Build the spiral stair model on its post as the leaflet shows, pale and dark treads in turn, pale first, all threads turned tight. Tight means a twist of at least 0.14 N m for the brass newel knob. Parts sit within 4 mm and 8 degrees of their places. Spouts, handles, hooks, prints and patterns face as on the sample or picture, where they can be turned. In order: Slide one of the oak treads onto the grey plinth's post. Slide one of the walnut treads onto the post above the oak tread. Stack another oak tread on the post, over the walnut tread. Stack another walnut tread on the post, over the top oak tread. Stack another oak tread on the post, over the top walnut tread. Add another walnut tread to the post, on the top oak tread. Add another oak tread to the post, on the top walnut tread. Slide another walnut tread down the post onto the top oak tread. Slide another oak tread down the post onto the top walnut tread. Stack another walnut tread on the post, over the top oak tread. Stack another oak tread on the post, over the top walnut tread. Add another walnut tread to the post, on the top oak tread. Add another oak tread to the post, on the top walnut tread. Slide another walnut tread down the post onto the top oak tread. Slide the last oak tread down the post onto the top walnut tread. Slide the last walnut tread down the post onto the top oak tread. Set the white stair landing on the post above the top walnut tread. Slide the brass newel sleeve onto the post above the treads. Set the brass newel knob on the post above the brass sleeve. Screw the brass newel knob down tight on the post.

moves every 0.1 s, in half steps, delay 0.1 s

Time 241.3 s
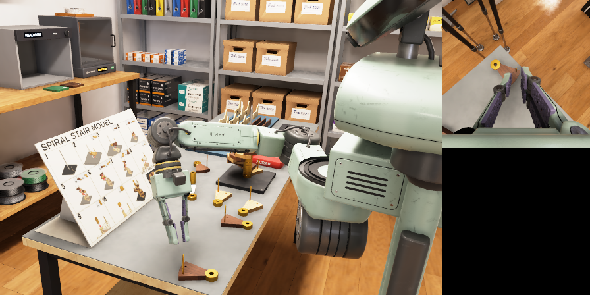C519 R478623442521587454409500458018e553582487

R506522489
R510538482
R511546476
R511544478
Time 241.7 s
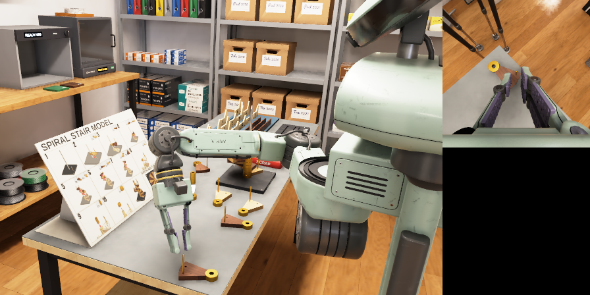C519 R480631439521587455409500458018e554586488

R508534481
R507524487
R504514491
R501506496
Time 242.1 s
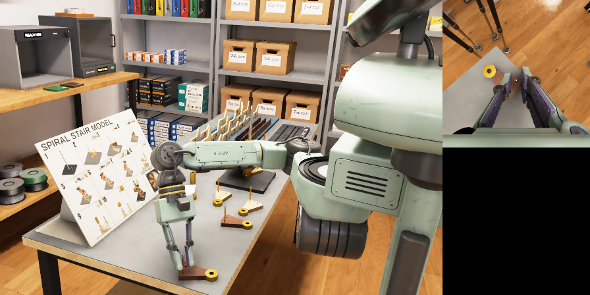C519 R481636436521586454409500458018e555589487

R500502500
hold
R500500500500502500482
hold
hold
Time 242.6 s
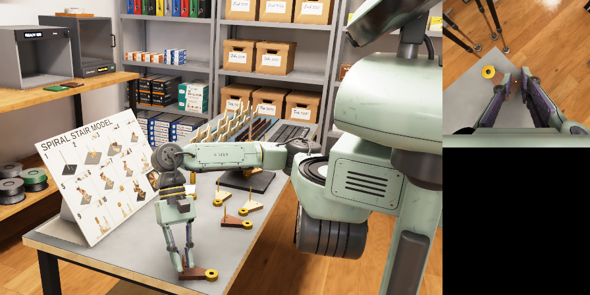C519 R481637435521587454409500459013e555590487

hold
hold
hold
hold
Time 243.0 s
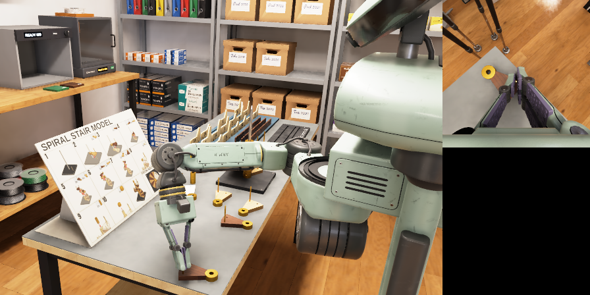C519 R481637435521586454409500459003e555590487

hold
R500488500
R500476500e502480502
R500478502500508500500
R501484504500518500500
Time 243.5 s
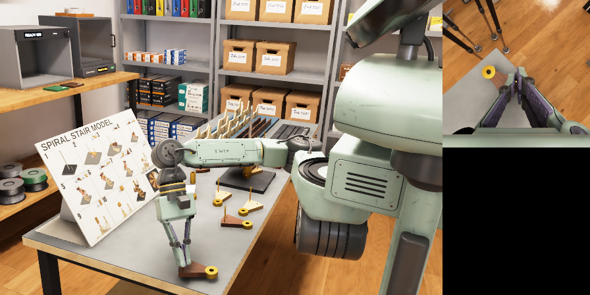C519 R481634435520587454408500460003e555588487

R502488509500528500500
R504490513500536500500
R504486521500538500500
R507482528500538500500
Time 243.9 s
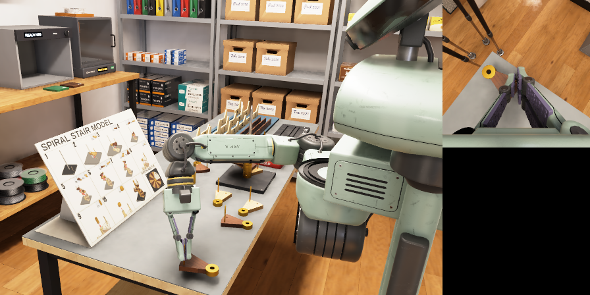C519 R482631439507587451401500485003e565586486

R509480535500538500500
R513478539498536500500
R513476545498536500500
R517472550500538500500
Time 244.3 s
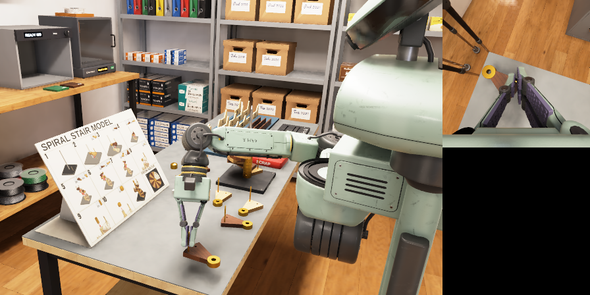C519 R484626447493586450401500513003e578584483

R518470553500538498500
R519468557500538498500
R522468562500538500500e552478474
R522466562500536500500e550476473
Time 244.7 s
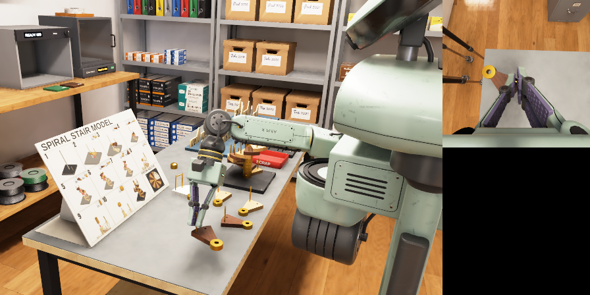C519 R489619460479587454409500542003e590580477

R524464562500536500500
R526464566500538500500
R527462569500538500500
R527462567500536500500
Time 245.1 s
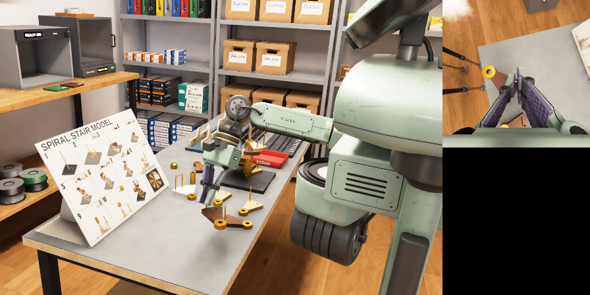C519 R494611474467586462424500565003e599576472

R529460569500538500500
R529460567500538500500
R529462567500538498500e523472476
R529462567500538498500e519468477
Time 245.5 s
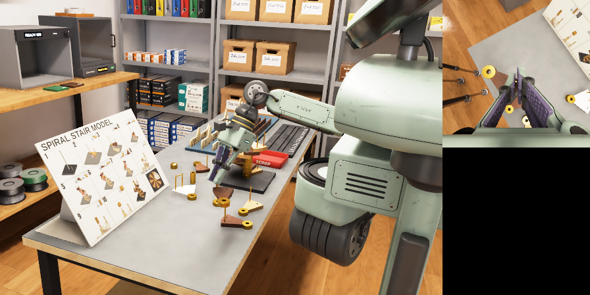C519 R501602489458586473446500584003e605571466

R529460567500538500500e516472479
R531460567500538500500e517470477
R532462565500536500500
R532462565500538500500
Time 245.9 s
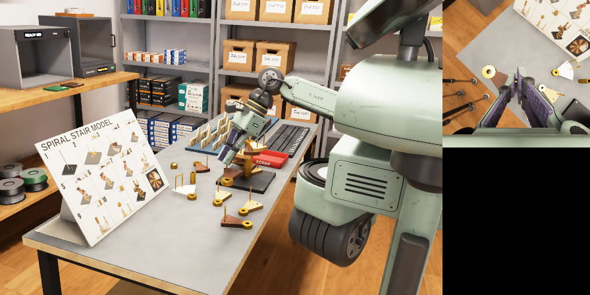C519 R508594503452586486472500596003e608564462

R531464561500538500500
R531462561502538500500
R531462561502538500500
R531464561500538500500
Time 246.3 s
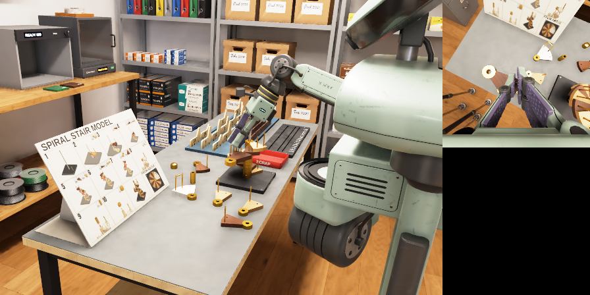C519 R515586517450586500500500600003e609559458

R531466559500538500500
R531466557500538500500
R530466555500538500500e495486497
R530468553500538500500e493494503
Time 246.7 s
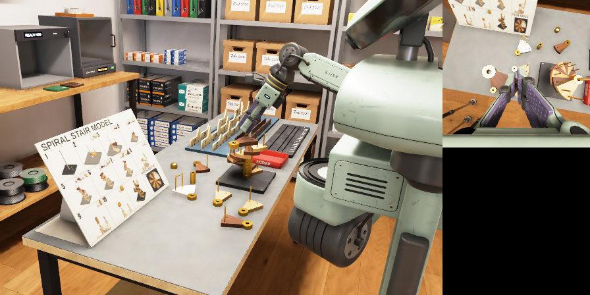C519 R522578529452586514528500596003e608554457

R528470553500536500500e492502509
R527468550500536500500e490498508
R525472548500538500500e489492506
R525472548502538500500e485496511
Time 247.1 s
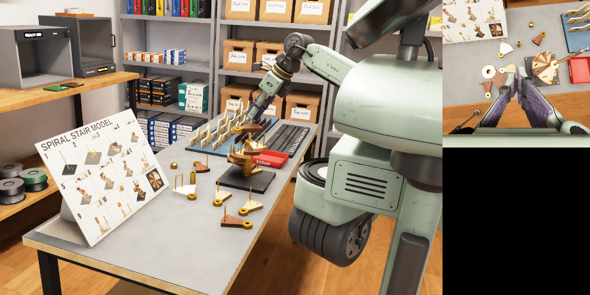C519 R528572540457587527554501584003e606553459

R525472548502538500500e484490509
R524474545500538500500e482490511
R522476543500538500500e479494514
R520478541500538500500e478500516
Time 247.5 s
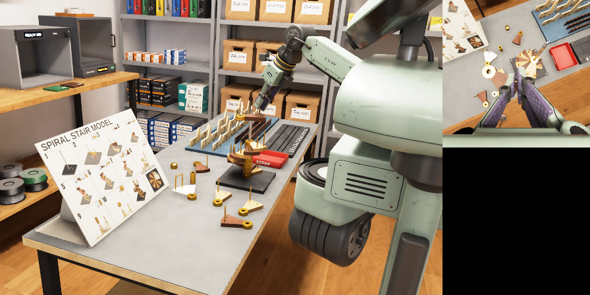C519 R533566550467587538575501566003e602551461

R521480539502538500500e478500518
R517480538502538500500e476502520
R515482536500538500500e472500519
R514484531500538500500e473492515
